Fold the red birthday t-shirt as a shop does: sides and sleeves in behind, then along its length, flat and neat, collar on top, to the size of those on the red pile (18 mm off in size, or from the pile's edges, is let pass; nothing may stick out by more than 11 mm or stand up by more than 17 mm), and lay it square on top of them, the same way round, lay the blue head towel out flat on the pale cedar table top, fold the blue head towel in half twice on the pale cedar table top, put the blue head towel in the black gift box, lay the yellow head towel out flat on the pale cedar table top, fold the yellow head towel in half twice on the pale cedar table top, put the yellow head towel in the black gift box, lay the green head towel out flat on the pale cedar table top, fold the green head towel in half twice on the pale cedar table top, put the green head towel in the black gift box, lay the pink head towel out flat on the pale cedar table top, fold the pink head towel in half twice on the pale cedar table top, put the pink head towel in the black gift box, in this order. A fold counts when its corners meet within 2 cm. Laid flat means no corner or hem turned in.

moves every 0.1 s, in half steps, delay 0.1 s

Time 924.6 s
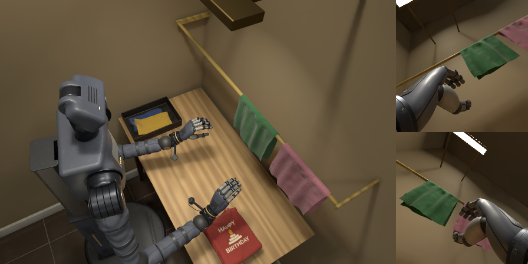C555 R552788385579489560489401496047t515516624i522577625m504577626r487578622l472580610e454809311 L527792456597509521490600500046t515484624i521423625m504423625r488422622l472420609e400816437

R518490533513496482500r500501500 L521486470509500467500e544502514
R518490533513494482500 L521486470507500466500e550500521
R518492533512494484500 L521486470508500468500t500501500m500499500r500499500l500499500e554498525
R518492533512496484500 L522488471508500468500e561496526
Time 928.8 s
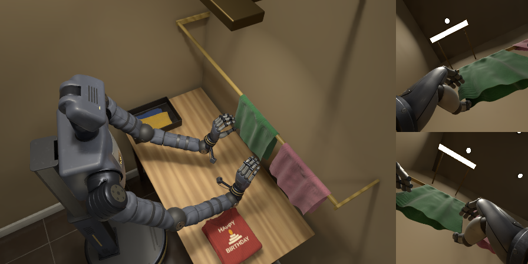C555 R574780408567456560464410475047t515516624i522577625m504577626r488578622l472580610e488797349 L555773453588457520541590513047t515484624i521422625m504422626r488422622l472420609e446803461

L497472496
L493476497t500499500i500501500m500501500
L489484495
L485492493r500503500l500503500
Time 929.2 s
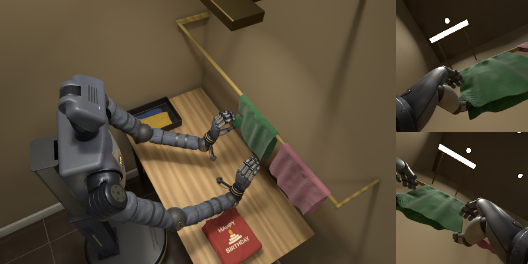C555 R574780408567456560464410475047t515516624i522577625m504577626r488578622l472580610e488797349 L554767453588457520541590513047t515484624i521422625m504422626r488422622l472420609e445804461

L484498492t500499500i500501500r500501500l500501500
L484500492r500503500l500503500
L485500493m500501500r499500500l501500500
L489500495
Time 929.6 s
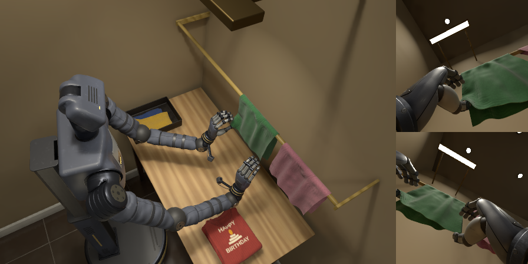C555 R574780408567456560464410475047t515516624i522577625m504577626r488578622l472580610e488797349 L551767451588457520541590513045t515483624i521423626m504423625r488424622l472422609e441806461

L493498497r500499500l500499500
hold
hold
hold
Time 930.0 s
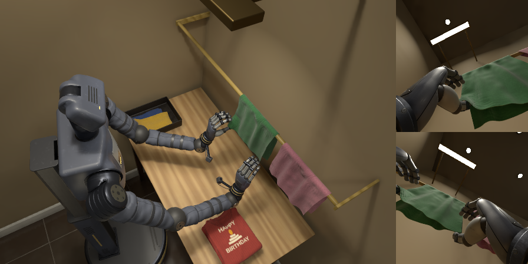C555 R574780408567456560464410475047t515516624i522577625m504577626r488578622l472580610e488797349 L550766451588457520541590513045t515483624i521423626m504424625r488423622l473421609e441807461

hold
hold
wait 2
L501502498r500504500l500503500
L501506498t500495500i500503500m500502500r500506500l500506500
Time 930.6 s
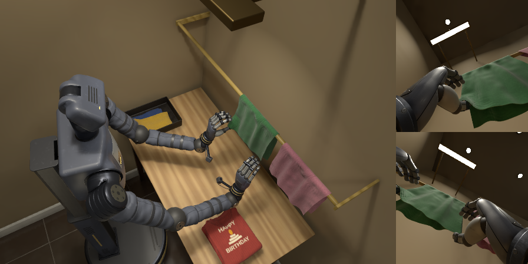C555 R574780408567456560464410475047t515516624i522577625m504577626r488578622l472580610e488797349 L550766451588457520541590513045t515483624i521423626m504424625r488423622l472421609e441807461

L498506499t500497500i500504500m500504500r500503500l500502500
L498506499t500495500i500505500m500505500r500505500l500505500
L498506499t500496500i500505500m500505500
L498506499t500496500i500505500m500505500r500505500l500505500
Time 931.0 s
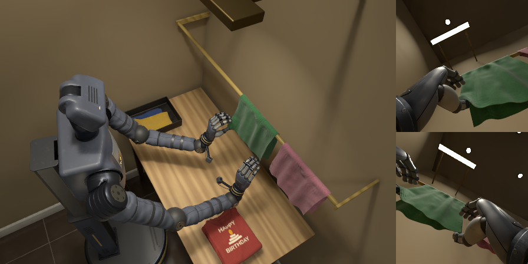C555 R574780408567456560464410475047t515516624i522577625m504577626r488578622l472580610e488797349 L550768450588456520542590513037t515480624i521427626m504427625r488428622l472426609e441807460

L498506499501502503500t500496500i500505500m500505500r500504500l500504500
L498506499t500495500i500505500m499505500r500505500l500505500
L500506500500500500500t500495500i500506500m499505500r500504500l500505500
L501506498t500495500i500506500m500505500r500505500l500506500
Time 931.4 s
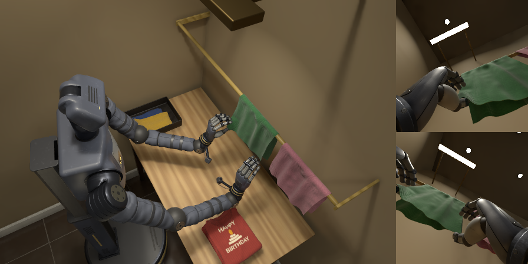C555 R574780408567456560464410475047t515516624i522577625m504577626r488578622l472580610e488797349 L550769450588457519541590513026t515475625i521433626m504433625r488434622l472432609e440807461

L499506497t500495500i500505500m500505500r500504500
L498506499t500495500i500506500m500506500r500505500l500505500
L498506499t500495500r500504500
L498506499t500495500i500506500m500506500r500505500l500506500
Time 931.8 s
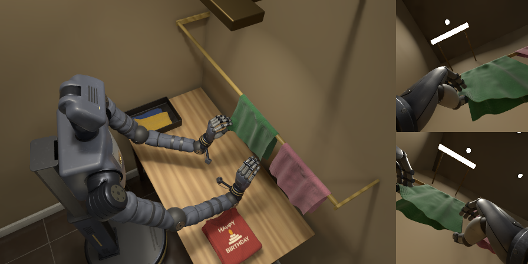C555 R574780408567456560464410475047t515516624i522577625m504577626r488578622l472580610e488797349 L550771450588457520541590513012t515468625i521441626m504441626r488441622l472439609e440807460

L498506499t499495500i500506500m500506500r500505500l500506500
L500506500t499495500i500506500m500506500r500505500l501506500
Lt500495500i500507499m500506500r500505500l501506500
Lt500494499i500507498m500506499r500505500l500506500
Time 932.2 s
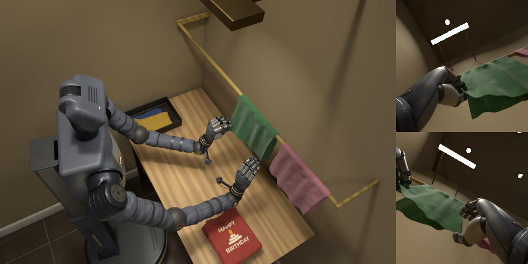C555 R574780408567456560464410475047t515516624i522577625m504577626r488578622l472580610e488797349 L549772450588457520541590513000t515462625i521447626m504447626r488447622l472446610e440807460

Lt500493499m500506499r500505500
Lm501503498r500504500
Lt501487496i498508498m501504498
Lt502480493i498512496m501505497
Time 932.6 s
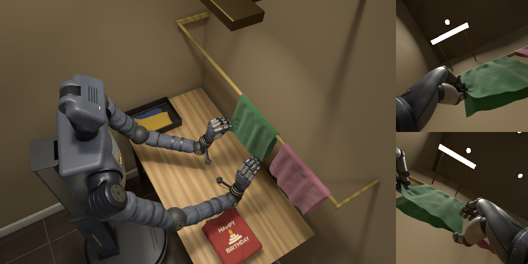C555 R574780408567456560464410475047t515516624i522577625m504577626r488578622l472580610e488797349 L549772450588457520541590513000t515462626i522449626m503451626r488452622l472451610e440807460

Lt502479492i498513495
Lm500506497
Lt502478492
hold
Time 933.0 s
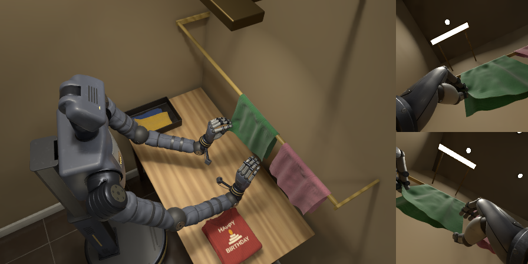C555 R574780408567456560464410475047t515516624i522577625m504577626r488578622l472580610e488797349 L549772450588457520541590513000t515462626i522450626m504452625r488453622l472451610e440807460

L498500499i497513495m501505498
R499500502 L496500498
R497502505 L495500497
R495502511 L491500496
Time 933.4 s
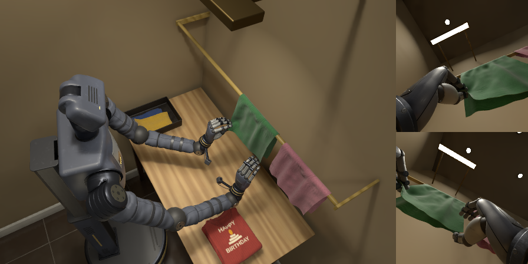C555 R574780408567456560464410475047t515516624i522577625m504577626r488578622l472580610e488797349 L549772450588457520541590513000t514462626i520449626m504453625r488453622l472451610e440807460

R492504516501498498500r500501500 L487500494
R489504519 L485498493
R487502523m500501500 L482498492498500499500
R487502523 L480498491
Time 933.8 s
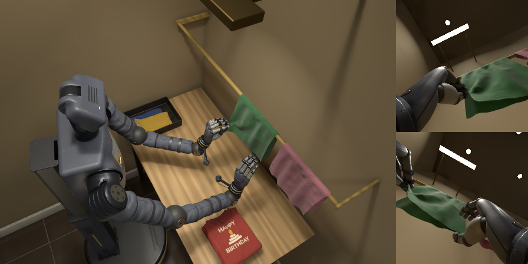C555 R572781411566456560463411474047t515516624i522577625m504577626r488578622l472580610e488797352 L546772448588457520541590513000t514462625i520449626m504453625r488453622l472451610e437809459

R487500523 L481498489
R488498521 L485498491
R490498517i499501500 L487498494
R494500513 L489498495
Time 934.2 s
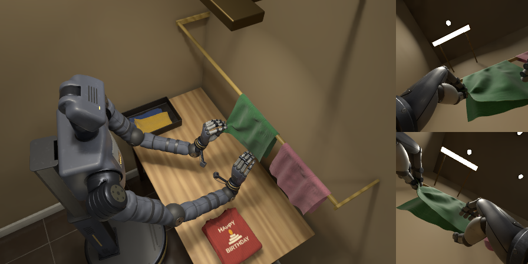C555 R569781416566455560463411474047t515516624i521577625m504578626r488578622l472580610e487798354 L543771446588457520541590513000t514462625i520449626m504453625r488453622l472451610e433810459

R496500509i500501500 L491500496
hold
hold
hold
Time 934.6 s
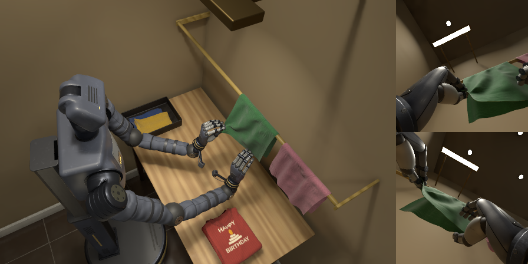C555 R568781418566456560463411474048t515516624i521578625m504578626r488578622l472580610e486798354 L541771445588457520541590513000t514462625i520449626m504453625r488453622l472451610e432811458

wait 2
R499496502
R501492503
R504488502
R505486503
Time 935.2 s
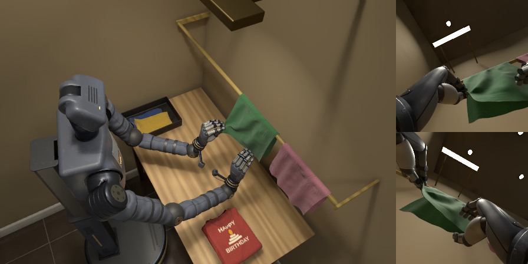C555 R569780418566456560463411474048t515516624i521578625m504578626r488578622l472580610e486798354 L541771446588457520541590513000t514462625i520449626m504453625r488453622l472451610e432811459

R504482502
R502478501
R499476497
R497478496
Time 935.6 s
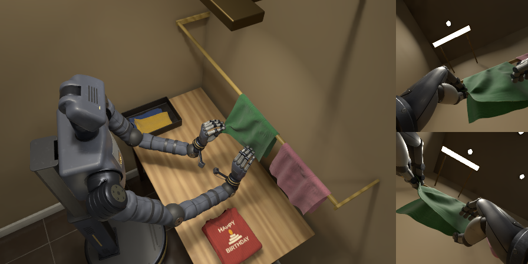C555 R569775418566456561463411474048t515516624i521578625m504578626r488578622l472580610e486798353 L541771446588457520541590513000t514462625i520449626m504453625r488453622l472451610e432811459

R499480493
R501482487
R503486484
R503490479
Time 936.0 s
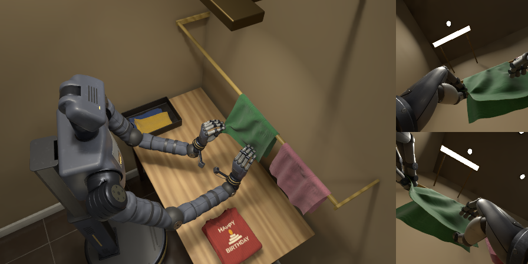C555 R569772416566456561463410474048t515516624i521578625m504578626r488578622l472580610e486799350 L541771446588457520541590513000t514462625i520449626m504453625r488453622l472451610e432811459

R504494478
R506498478i500499500
R506498478
R504498478m500499500
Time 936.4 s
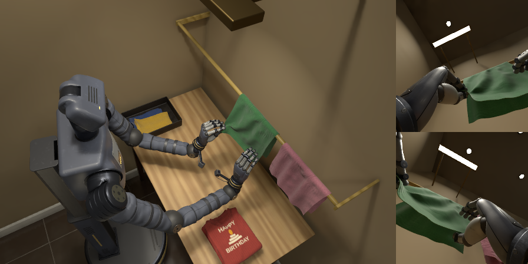C555 R571771411566456560463411474047t515516624i521578625m504578626r488578622l472580610e485800346 L541771445588457520541590513000t514462625i520449626m504453625r488453622l472451610e432811459

R503498479
R501498483t500501500r500499500l500499500
R501498487
R500500491
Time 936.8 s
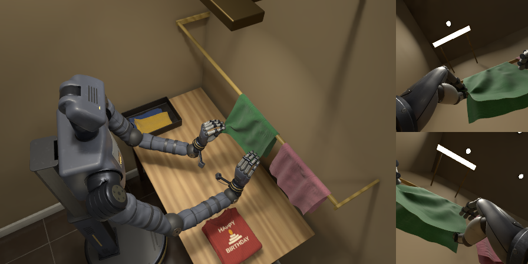C555 R571770408566456561464410474047t515516624i521578625m504578626r488578622l472580610e485800344 L541771445588457520541590513000t514462625i520449626m504453625r488453622l472451610e432811459

R500500496
hold
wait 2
R500502500t500502500i500499500m500499500r500494500l500494500
Rt500507499i500496499m500497499
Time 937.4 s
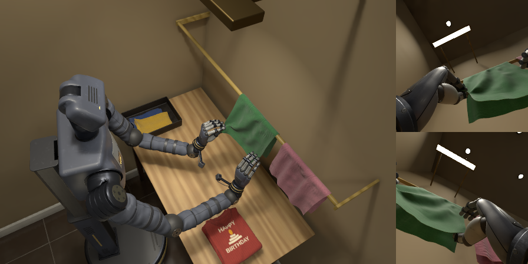C555 R571770407566456560463411474046t515516624i521578625m504577626r488577622l472579610e485800343 L541771445588457520541590513000t514462625i520449626m504453625r488453622l472451610e432811459

R498504499t500505500i500495500m500495500r500496500l500497500
R498504499i500498500m500498500r500497500l500498500
R498506499i500499500m500497500l500498500
Ri500499500m500499500r500496500l500496500
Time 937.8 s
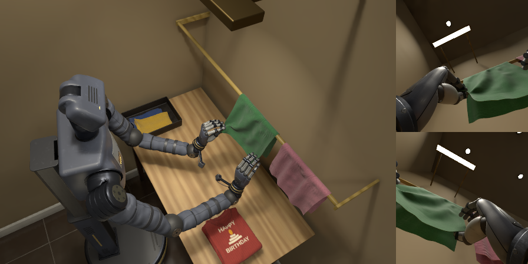C555 R571771406566456560463411474037t515522624i521574625m504574625r488571622l472573610e485800343 L541771445588457520541590513000t514462625i520449626m504453625r488453622l472451610e432811459

R499504502500502500500t500506499i500496500m500497499
R500506500t500504500m500495500r500495500l501495500
R498506499t500504500i500496500
R498504499t500503500i500496500m500496500r500495500l500495499
